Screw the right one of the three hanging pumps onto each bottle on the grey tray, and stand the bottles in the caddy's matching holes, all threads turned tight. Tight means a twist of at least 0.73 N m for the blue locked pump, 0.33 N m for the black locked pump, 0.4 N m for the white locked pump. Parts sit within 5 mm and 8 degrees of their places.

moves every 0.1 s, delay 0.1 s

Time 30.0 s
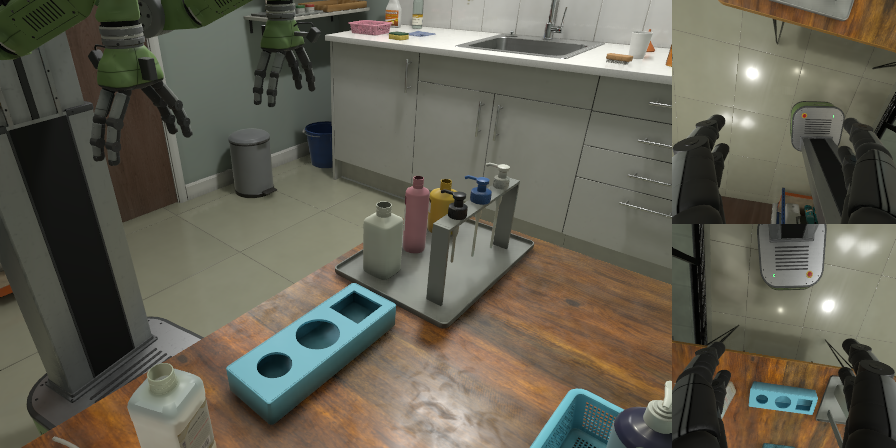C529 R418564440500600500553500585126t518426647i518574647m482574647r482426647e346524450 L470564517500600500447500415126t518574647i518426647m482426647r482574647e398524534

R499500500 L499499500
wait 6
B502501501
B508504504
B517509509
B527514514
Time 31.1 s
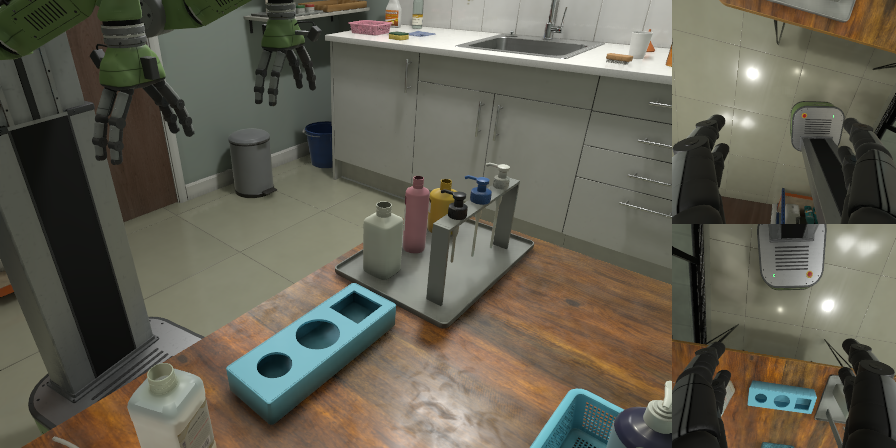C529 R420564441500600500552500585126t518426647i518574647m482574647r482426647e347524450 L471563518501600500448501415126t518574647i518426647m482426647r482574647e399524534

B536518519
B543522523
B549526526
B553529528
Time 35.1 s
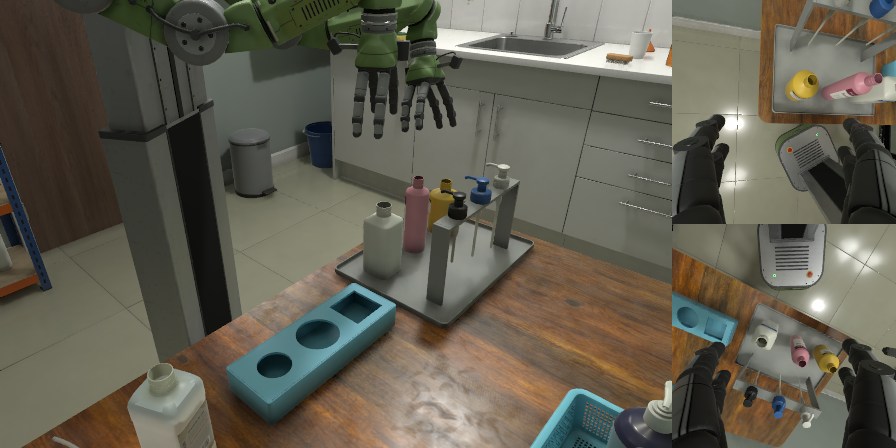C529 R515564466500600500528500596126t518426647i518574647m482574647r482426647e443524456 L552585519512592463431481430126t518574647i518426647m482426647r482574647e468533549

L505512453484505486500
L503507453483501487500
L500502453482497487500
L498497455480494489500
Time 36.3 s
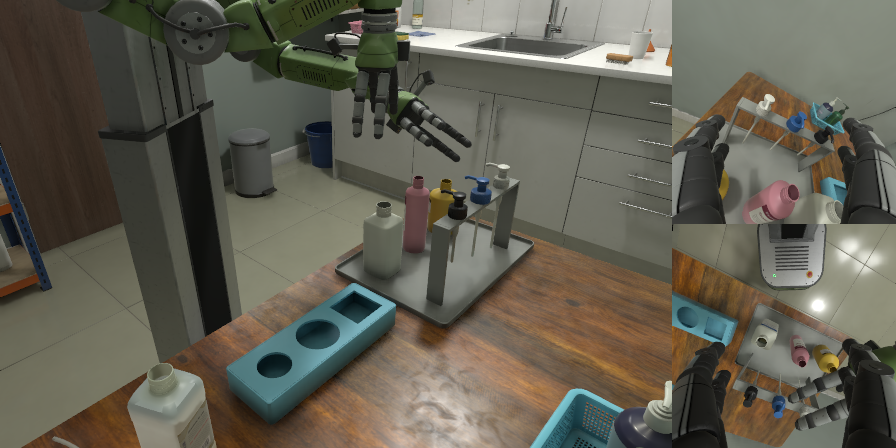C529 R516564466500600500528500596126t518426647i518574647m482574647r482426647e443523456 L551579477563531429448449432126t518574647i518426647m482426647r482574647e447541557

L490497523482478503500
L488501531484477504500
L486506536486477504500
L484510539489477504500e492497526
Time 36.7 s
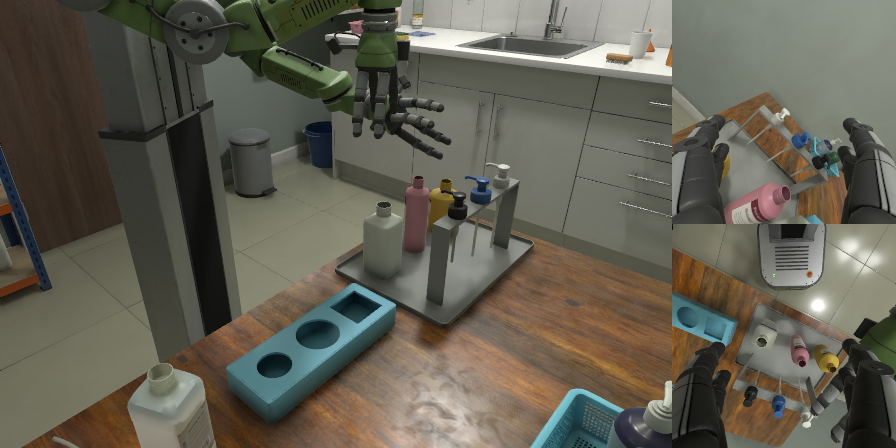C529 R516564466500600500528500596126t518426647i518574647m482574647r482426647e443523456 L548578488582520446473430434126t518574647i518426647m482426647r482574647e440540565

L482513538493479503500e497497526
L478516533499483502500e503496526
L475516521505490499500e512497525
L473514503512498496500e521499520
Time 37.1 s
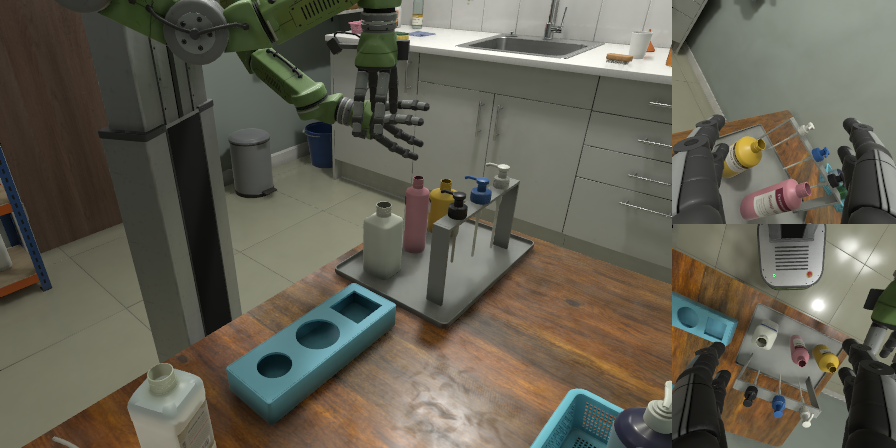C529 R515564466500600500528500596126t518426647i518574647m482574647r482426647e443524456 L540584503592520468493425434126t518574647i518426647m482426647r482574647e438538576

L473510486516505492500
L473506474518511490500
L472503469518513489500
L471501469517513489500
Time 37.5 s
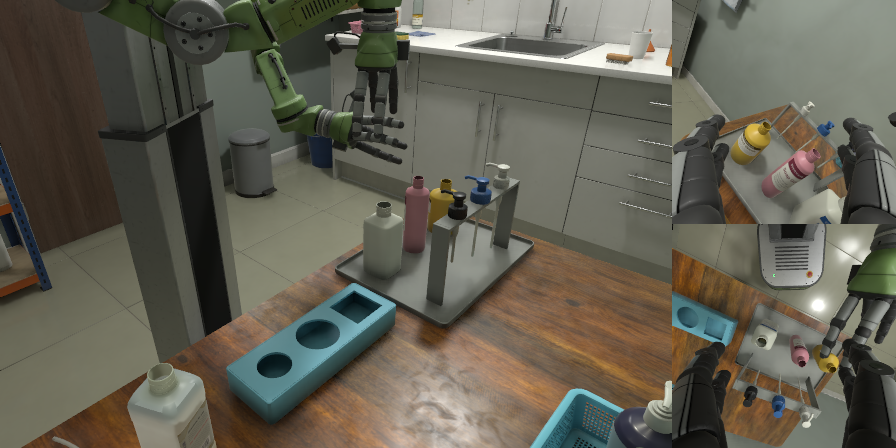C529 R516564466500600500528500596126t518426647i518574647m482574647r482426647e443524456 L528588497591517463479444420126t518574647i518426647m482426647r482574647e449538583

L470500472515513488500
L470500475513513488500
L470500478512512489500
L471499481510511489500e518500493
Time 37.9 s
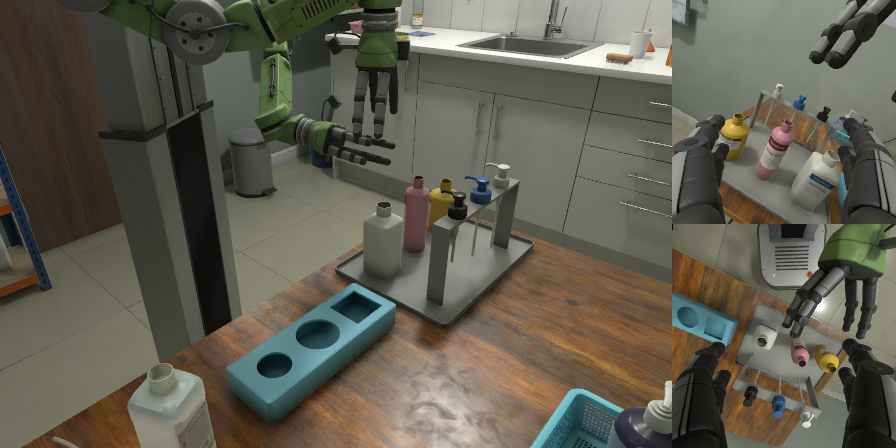C529 R516564466500600500528500596126t518426647i518574647m482574647r482426647e443524456 L516588485586511450456467417126t518574647i518426647m482426647r482574647e459540582

L472498483509510489500e516499492
L474499486508509490500e513500493
L476499488507508491500e511501493
Re500501500 L478499491505507492500e510499493
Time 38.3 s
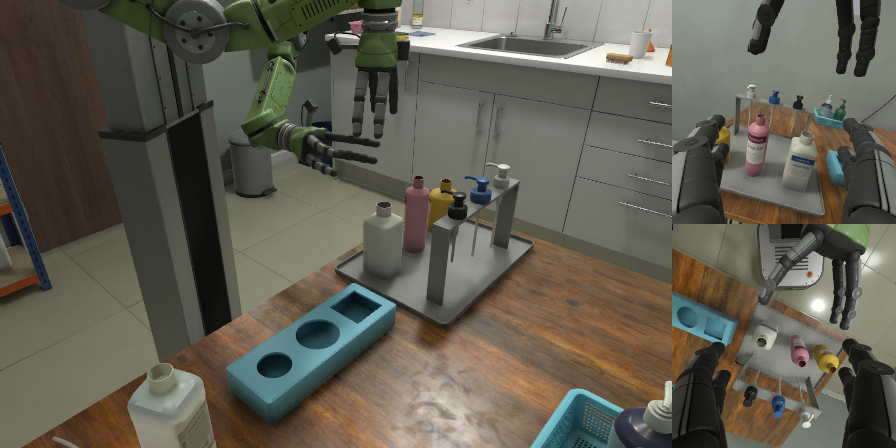C529 R516564466500600500528500596126t518426647i518574647m482574647r482426647e443523456 L504587478580505440441485421126t518574647i518426647m482426647r482574647e466540578

L480498492504506493500
L483498494504505494500
L486499495503504495500
L489499497502504496500
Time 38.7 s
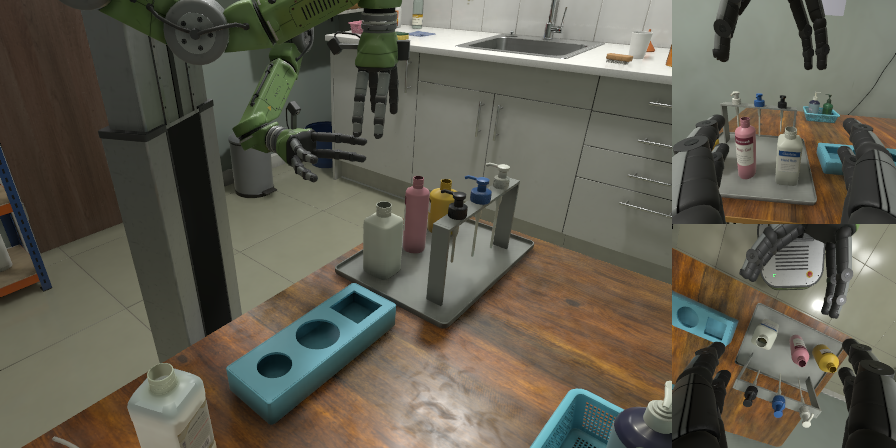C529 R516564466500600500528500596126t518426647i518574647m482574647r482426647e443524456 L497587475575501434434497425126t518574647i518426647m482426647r482574647e470540575

L492499498
L496499499501501499500
L498499499
hold
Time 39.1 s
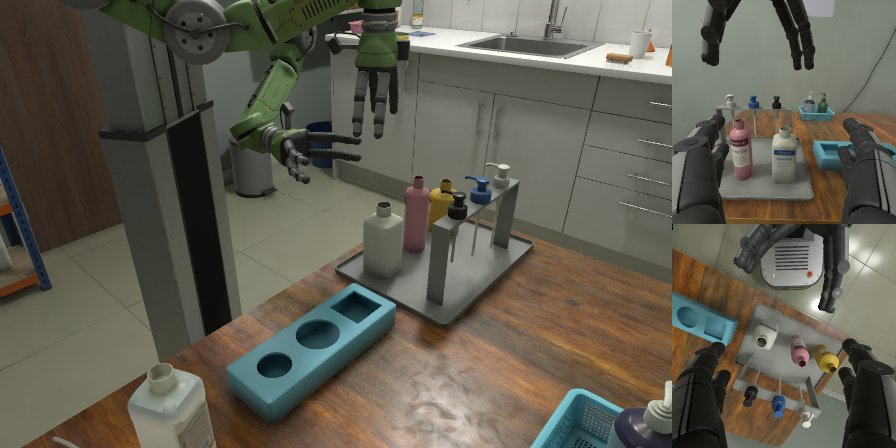C529 R516564466500600500528500596126t518426647i518574647m482574647r482426647e443523456 L494587474573500432432500427126t518574647i518426647m482426647r482574647e471540574

hold
hold
R509504496500489500500t500505500i500495500m500495500r500505500e510505501 L502511497t500494500i500506500m500506500r500494500e500501500
R519508492500477500500t500511500i500489500m500489500r500511500e518506501 L506523493t500489500i500511500m500511500r500489500e489509489
R527510489500464500500t500511500i500489500m500489500r500511500 L510534490t500489500i500512500m500512500r500488500
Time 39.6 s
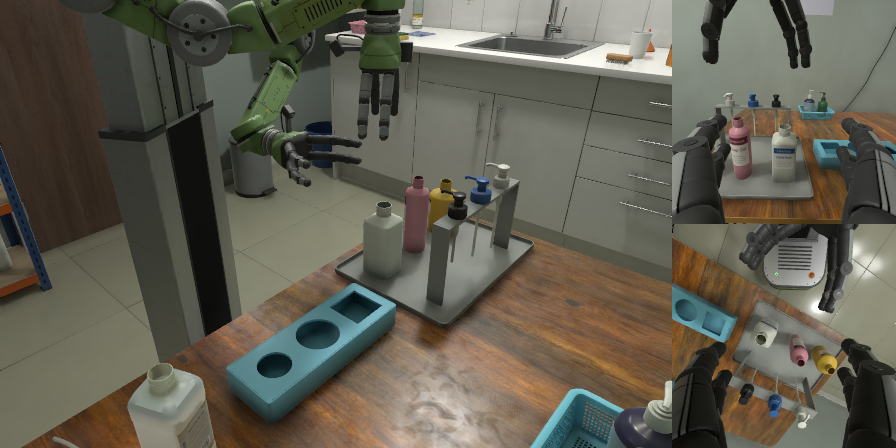C529 R518565465500600500518500598125t518429647i518570647m482570647r482430647e444524456 L494590474573500431431500427125t518570647i518430647m482430647r482570647e471541574

R530511488500454500500t500509499i500489499m500489499r500511499 L512540488t500491500i500511500m500511500r500489500
R530511488500448499500t500507500i500489500m500489500r500511500 L512544487500501500500t500494500i500510500m500510500r500490500
R528510488500447499500t500505500i500489500m500489500r500511500 L512542488t500495500i500504500m500504500r500496500
R526510489500447499500t500506500i500488500m500488500r500512500 L509535490t500495500i500504500m500504500r500496500
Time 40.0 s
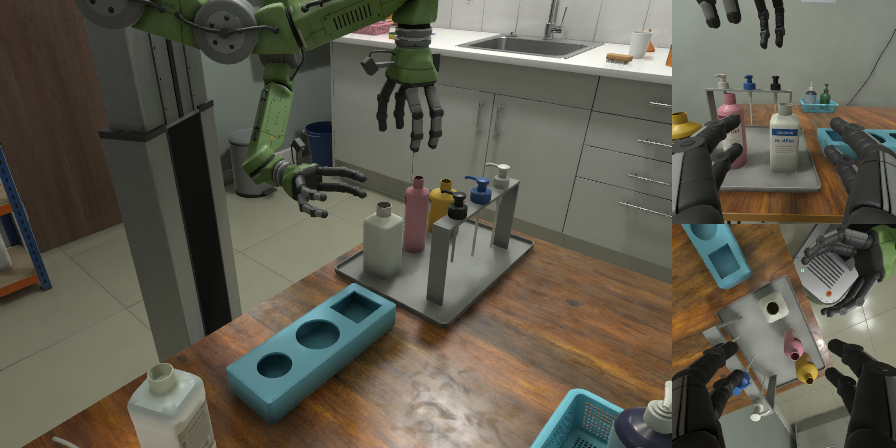C529 R530570460499600500453500588097t518442647i518556647m482556647r482444647e454523456 L500606468573499431431500427099t518558647i518444647m482444647r482556647e464548563

R524509490500447499500t500507500i500489500m500489500r500511500 L506525493t500501500i500506500m500506500r500494500
R524509490500447499500t500508500i500489500m500489500r500511500 L504516496t500490501i500524499m500524499r500476499
R525509491500447499500t500508500i500488500m500488500r500512500 L502509498t500499500i500501500m500501500r500499500
R525510491500447499500t500509500i500495500m500495500r500505500 Lt500492500i500505500m500505500r500495500
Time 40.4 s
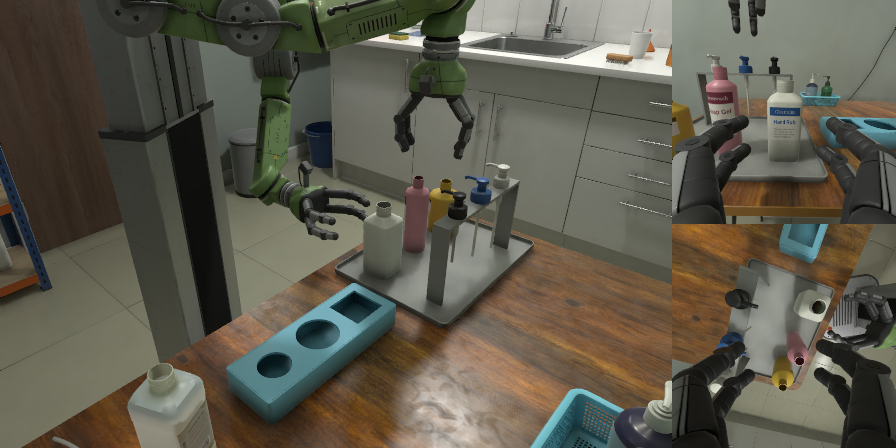C529 R541574455499600500405499531075t518451647i518542647m482542647r482458647e464520455 L503616466572499431431500428079t518552648i518457647m482457647r482543647e461552552

R526510490500447498500t500509500i500495500m500495500r500505500 Lt500502499i500489500m500489500r500511500
R529510488500447498500t500509500i500496500m500496500r500504500
R531510487500449499500t500501500i500498500m500498500r500502500
R529508488500459499500t500508499i500485497m500485497r500515497
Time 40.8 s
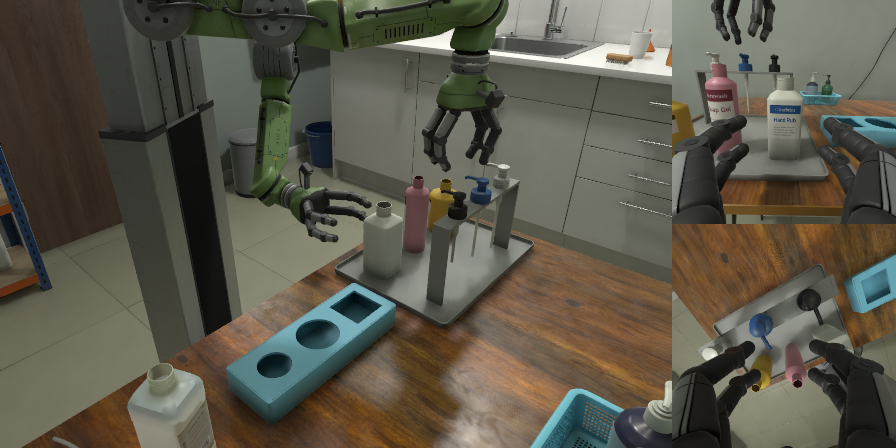C529 R553579451499600500410499457058t518461647i518536647m482536647r482464647e474517454 L503617466572500431431500428088t518552647i518449647m482449647r482551647e461553551

R524506491500471499500t500502500i500499500m500499500r500501500
R515503494500485499500t500505499i500494499m500494499r500506499
R508501497t500501500i500506501m500506501r500494501
R502500499
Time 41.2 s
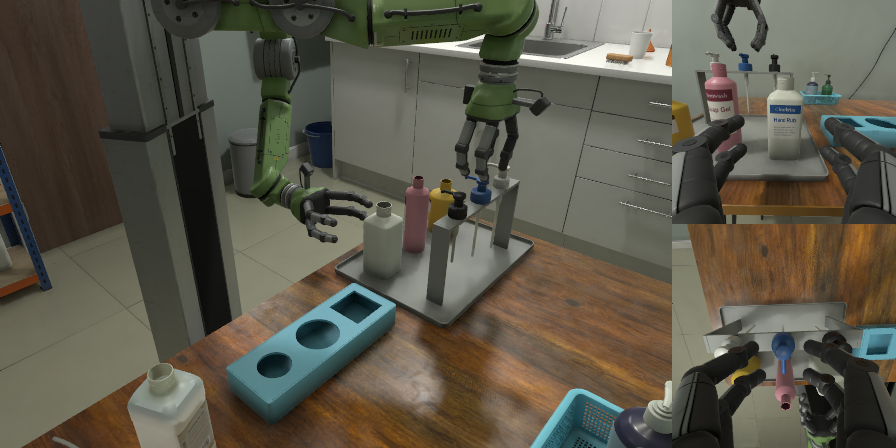C529 R562581447499600500431499428048t518466646i518529646m482529646r482471646e485514452 L503617465572500431431500428089t518553647i518448647m482448647r482552647e461553551

hold
hold
hold
R499508501t500502500i500497500m500497500r500503500 L506500494500499500500t500495500i500502500m500502500r500498500
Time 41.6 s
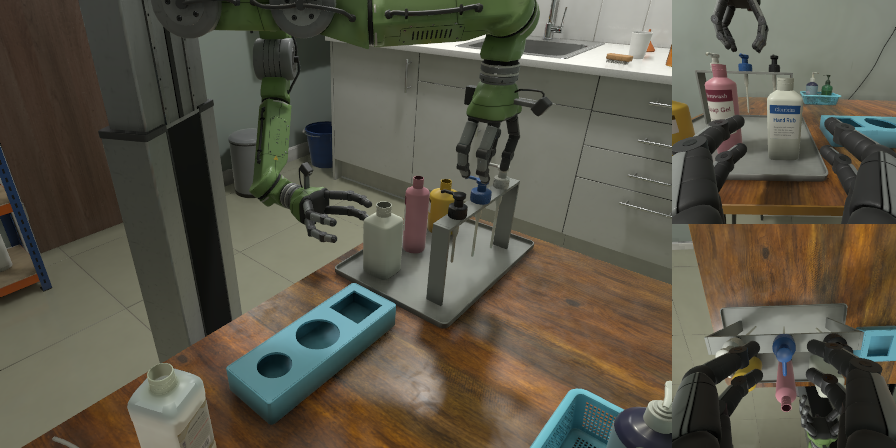C529 R562581447500600500431500428052t518466646i518534647m482534647r482466647e486514452 L503616466572500431431500428089t518553647i518448647m482448647r482552647e461552551

R498516502t500505500i500495500m500495500r500505500 L513500486500498500500t500493500i500504500m500504500r500496500
R497522501 L518499480500497500500
R498522500500500499500t500504500i500495500m500495500r500505500 L520499478500497500500t500498500i500504500m500504500r500496500
R498520500t500504500i500495500m500495500r500505500 L521499479i500504500m500504500r500496500
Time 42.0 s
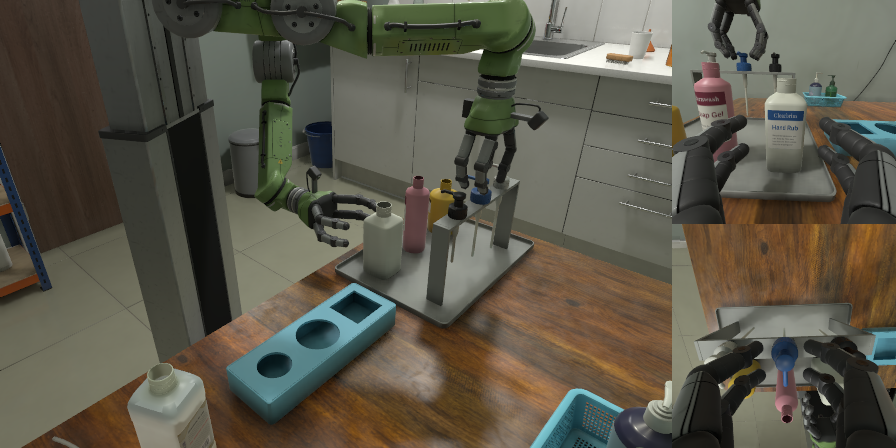C529 R562588447500600500431500428043t518470646i518530647m482530647r482470647e486516452 L509616459574500433433500426080t518546647i518451647m482451647r482549647e461553546

R498515500t500504500i500495500m500495500r500505500 L520499481t500499500i500504500m500504500r500496500
R499508501t500504500i500495500m500495500r500505500 L517500485i500505500m500505500r500496500
Rt500504500i500495500m500495500r500505500 L512500489t500497500i500505500m500505500r500495500
Rt500504500i500495500m500495500r500505500 L506500495i500505500m500505500r500495500
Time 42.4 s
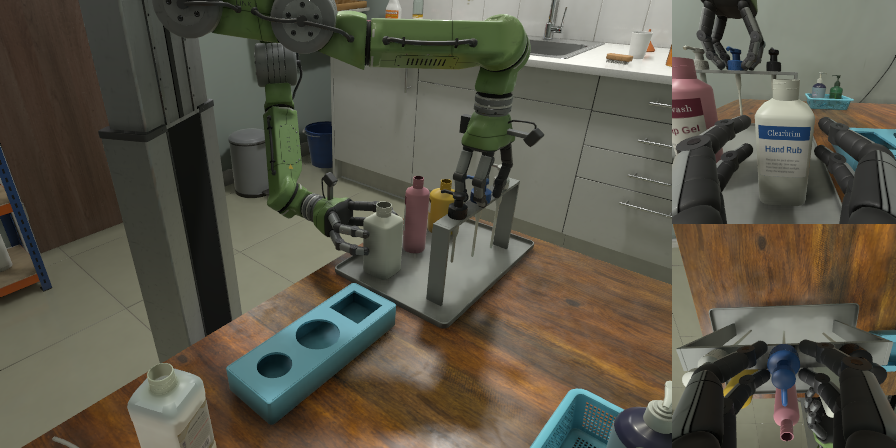C529 R562594447500600500431500428033t518475646i518524647m482524647r482476647e485519452 L517616452575500434434500425074t518546647i518456647m482456647r482545647e463553537

Rt500504500i500495500m500495500r500505500 Lt500497500i500505500m500505500r500495500
Rt500504500i500495500m500495500r500505500 L499499500t500495500i500505500m500505500r500495500
Rt500504500i500495500m500495500r500505500 L499499500t500495500i500505500m500505500r500495500
Rt500504500i500495500m500495500r500505500 Lt500495500i500505500m500505500r500495500
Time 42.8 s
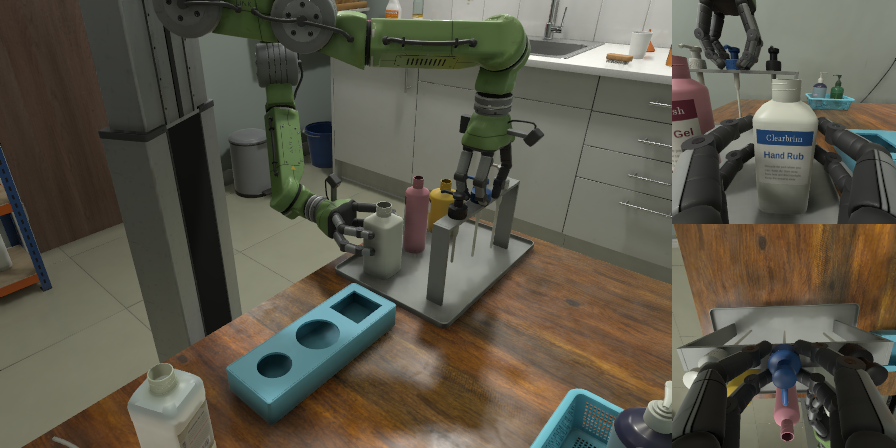C529 R562594448500600500431500428022t518480646i518518647m482518647r482482647e485519452 L518616451575500434434500425064t518541647i518462647m482462647r482539647e463553535

Rt500504500i500495500m500495500r500505500 Lt500495500i500505500m500505500r500495500
Rt500504500i500499500m500495500r500502500 Lt500495500i500501500m500501500r500500499
Rt500501500i500498499m500498499r500502499 Lt500499500i500502500m500502500r500498500
R499500500t500504498i500492497m500493497r500508497 Lt500495499i500508498m500508498r500491498
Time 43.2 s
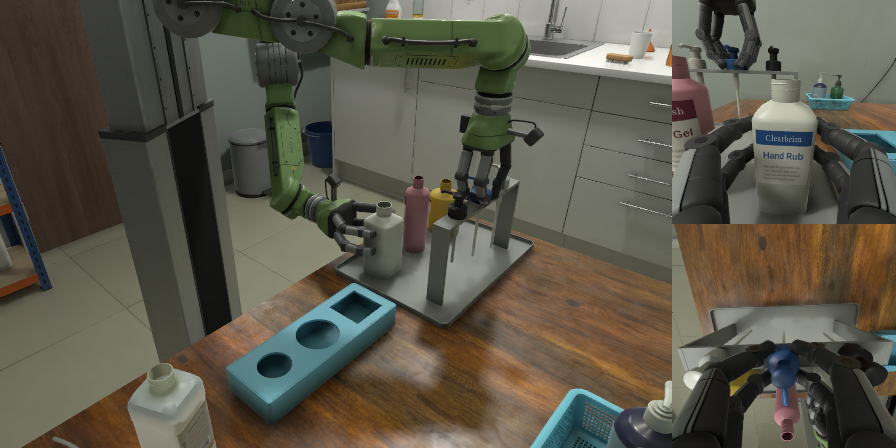C529 R562594448500600500431500428017t518483647i518516647m482515647r482485647e485519452 L518616451575500434434500425058t518537647i518464647m482463647r482538647e463553535

Rt500508496i500486494m500488494r500514494 Lt500491498i500515497m500515497r500485497
Rt500510496i500484494m500486494r500516494 Lt500489498i500517497m500517497r500483497
Li500516497m500516497
Rr500514494 L499499501
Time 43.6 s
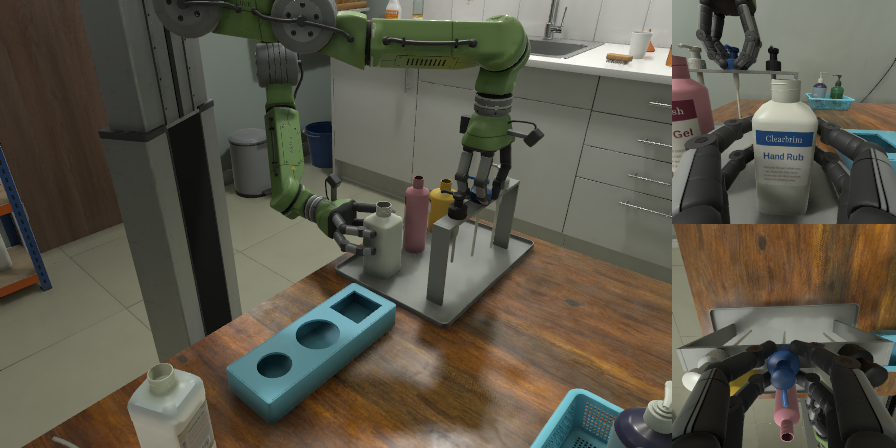C529 R562594447500600500431500428013t519485646i518514646m482513646r482487646e485519452 L518616451575500434434500425055t518536646i518465646m482465646r482536646e463553535

R498498501 L498499501
hold
hold
hold
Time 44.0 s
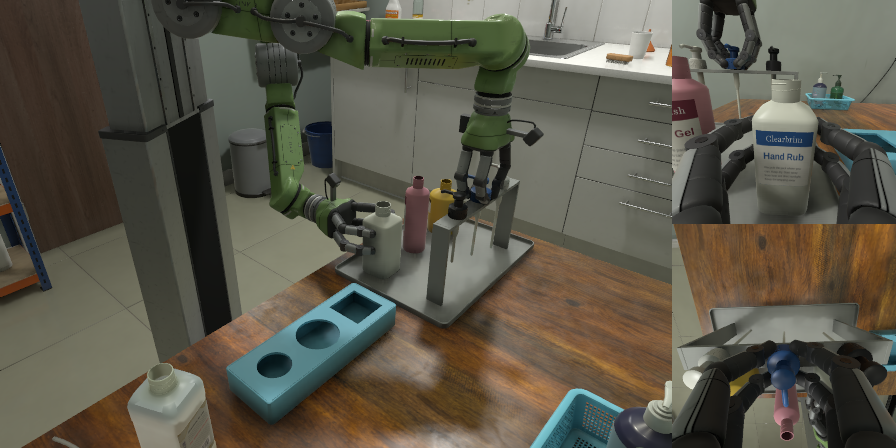C529 R562594448500600500431500428013t519485646i518514646m482513646r482487646e485519452 L518616451575500434434500425055t518536646i518465646m482465646r482536646e463553535

R499489500
R499478500
R499468501500499500500
R499463501500498500500
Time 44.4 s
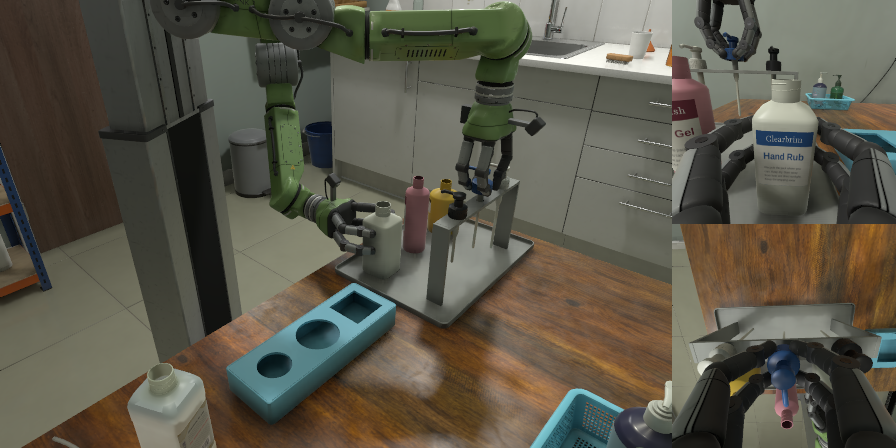C529 R562586447501600500431500428013t519485646i518514646m482513646r482487646e484517452 L518616451575500434434500425055t518536646i518465646m482465646r482536646e463553535

R499454501500494500500
R499450500500489501500
R498453500500487501500
R497462500500487501500e502486500
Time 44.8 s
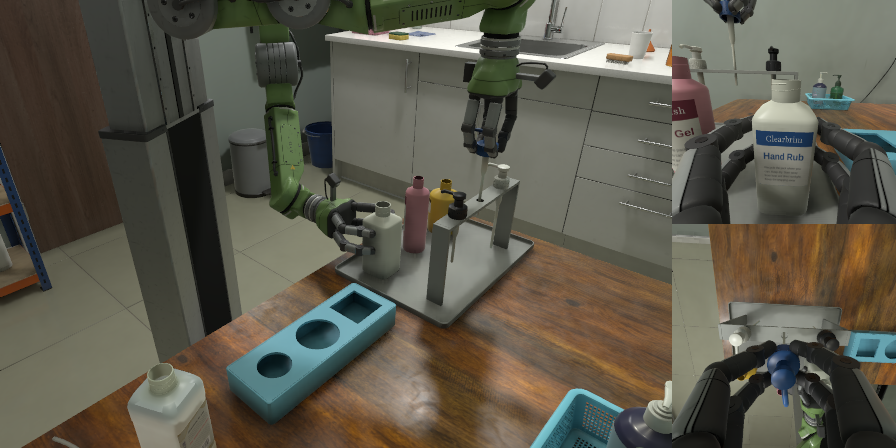C529 R562569448501600500439501421013t519485646i518514646m482513646r482487646e484510452 L518616451575500434434500425055t518536646i518465646m482465646r482536646e463553535

R489476501500488500500e494496500
R480487502500489500500e484501501
R466497503500486501500e471505502
R456501504500483501500e462513502
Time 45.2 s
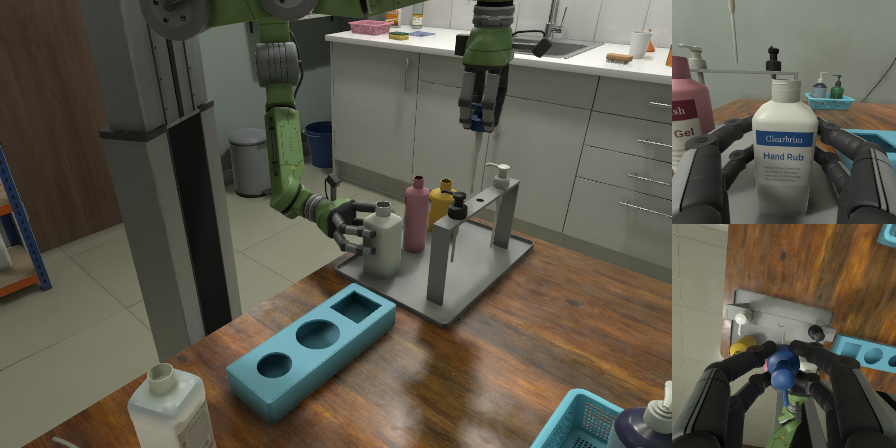C529 R556560448501600500454501411013t519485646i518514646m482513646r482487646e480507452 L518616451575500434434500425055t518536646i518465646m482465646r482536646e463553535

R449503504500481501500e456518502
R446503504500480501500e454521502 Le500499499
R447504504500482501500e454520502
R450506505500485501500e457519502 Le500499500
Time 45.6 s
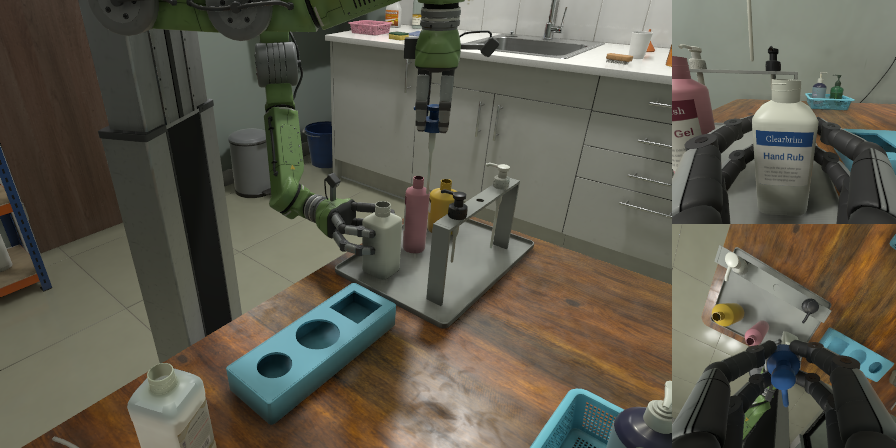C529 R535561449501600500480501402013t519485646i518514646m482513646r482487646e462514453 L517616451575500434434500425055t518536646i518465646m482465646r482536646e463553535

R459507504500489501500e465515502
R469506503500493501500
R480505502
R489503501
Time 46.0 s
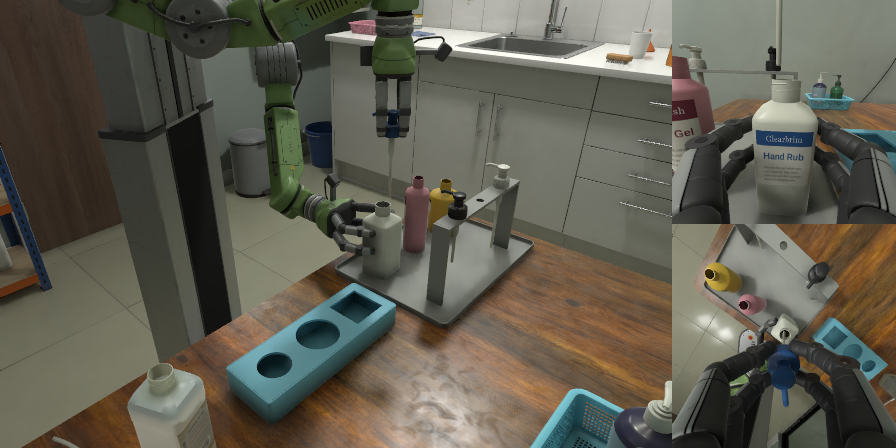C529 R520564451501600501494501400013t519485646i518514646m482513646r482487646e446521454 L518616451575500434434500425055t518536646i518465646m482465646r482536646e463553535

hold
hold
R499500501
hold
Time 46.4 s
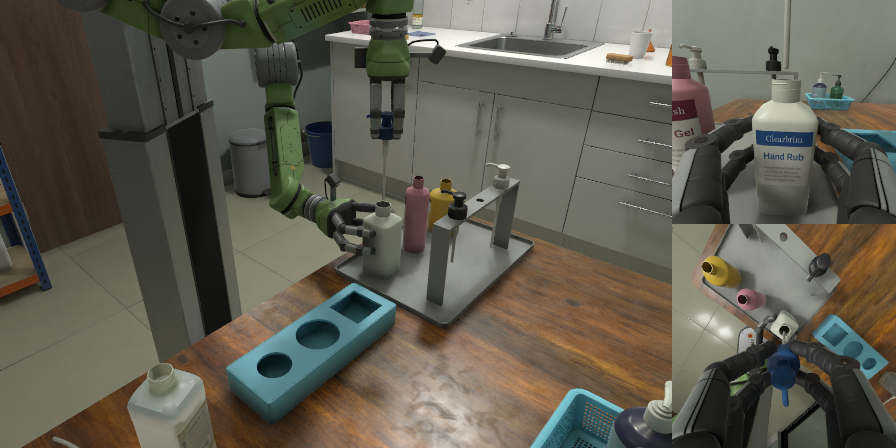C529 R518564451501600501494501400013t519485646i518514646m482513646r482487646e443521454 L518616451575500434434500425055t518536646i518465646m482465646r482536646e463553535

hold
hold
R498503500e499507500
R498509500500500499500e497512500
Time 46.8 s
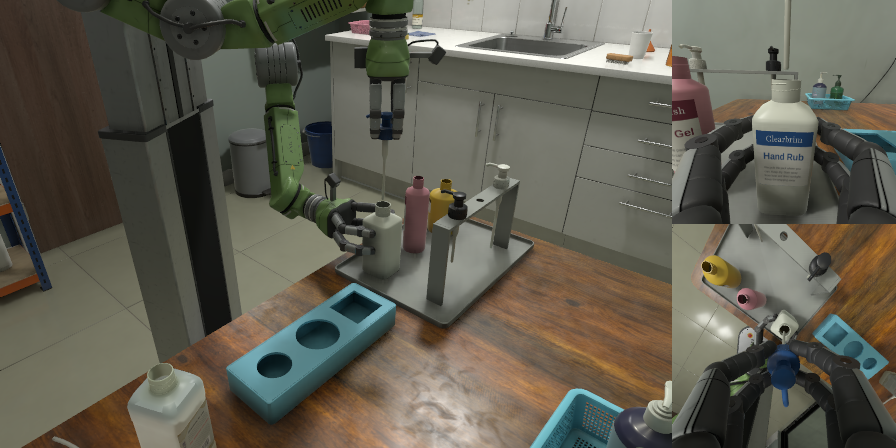C529 R518564451500600501494501400013t519485646i518514646m482513646r482487646e443521454 L518616451575500434434500425055t518536646i518465646m482465646r482536646e463553535

R498516500e496515500 Le500498498
R499522501500499499500
R499530500500497499500
R499537500500495499500
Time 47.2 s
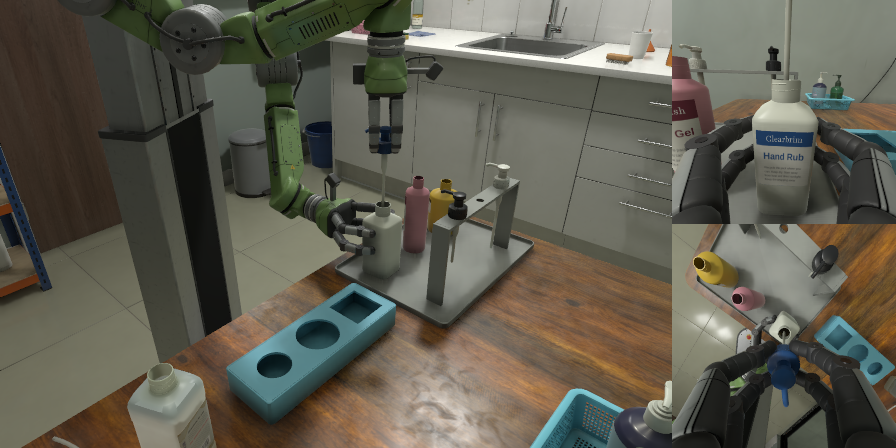C529 R518572451501600501495501400013t519485646i518514646m482513646r482487646e442527454 L518616451575500434434500425055t518536646i518465646m482465646r482536646e463553535

R499537501500495499500
R499534501500496500500
R499529501500497500500 Lt500488498i500517497m500517497r500483497
R499525500500498499500
